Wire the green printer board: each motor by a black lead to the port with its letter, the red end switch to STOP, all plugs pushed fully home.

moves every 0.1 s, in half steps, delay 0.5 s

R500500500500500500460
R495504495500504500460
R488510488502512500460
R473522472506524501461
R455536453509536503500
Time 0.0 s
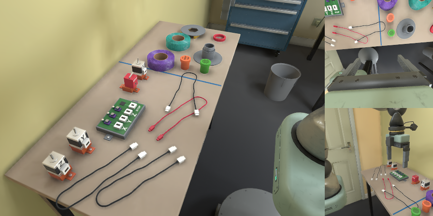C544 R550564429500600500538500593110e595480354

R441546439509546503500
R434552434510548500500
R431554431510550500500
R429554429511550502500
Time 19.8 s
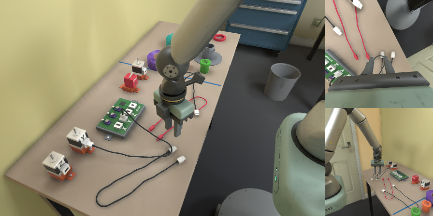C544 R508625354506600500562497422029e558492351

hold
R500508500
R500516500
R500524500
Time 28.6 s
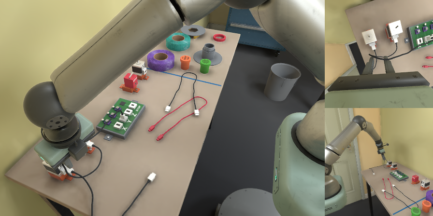C544 R447614325484596522562493578029e531515339

R580518503525566506500
R578520503526566508500e490522467
R567522501526564508500
R553530501523562506500
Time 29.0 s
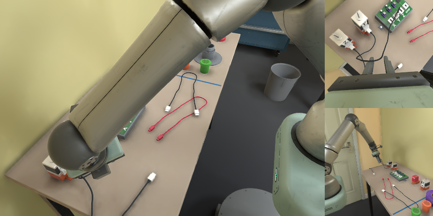C544 R465617325496589545592486536029e535512325

R534530498519550505500
R516524499513532504500
R506514501507518503500
hold
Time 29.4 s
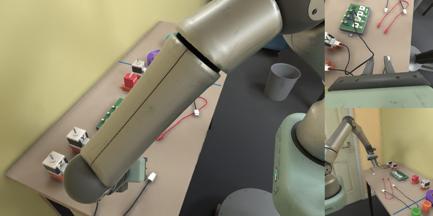C544 R482621325518579559598490484029e535515316

R500500500
hold
hold
R500512500500496500497
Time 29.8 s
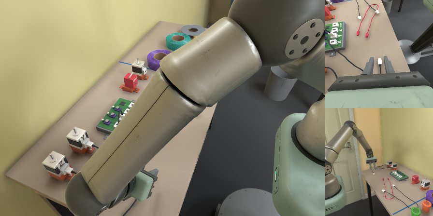C544 R490627325537571559585499448029e530522311

R500524500498494500500
R502536500498494500500
R502540500500494500500
R500534500
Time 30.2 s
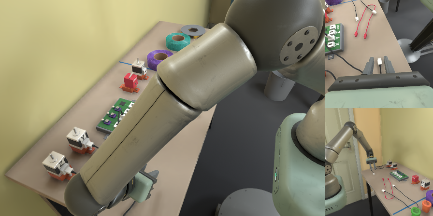C544 R491628326538571559584500445029e530523311

R500520500
R500510500
hold
hold
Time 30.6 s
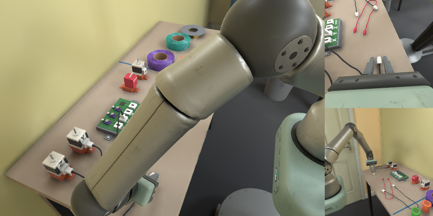C544 R491634326536571560586500449026e529525310

R500500500498500500474
hold
hold
hold
